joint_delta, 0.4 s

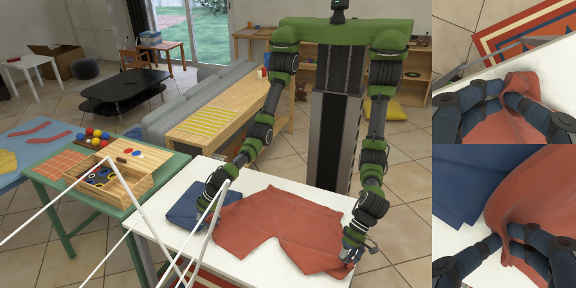R joints 0 42 50 -31 -64 -128, 755 -274 830, 1 0 -100, -70 71 -1, 2, tips 0 -9 143, 12 10 145, -12 9 144. L joints 10 26 80 -155 72 -39, 680 284 849, 3 0 -100, 88 -47 2, 0, tips 0 8 142, 12 -8 144, -12 -7 144. Torso joints 597. Base. Camera 1542 377 1852, -69 -50 -52, -54 84 -9

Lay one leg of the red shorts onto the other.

R500500499500501500498t500523486i500481491m500482491 L500535385504434478500t500478487i500518492m500516492 B500500500
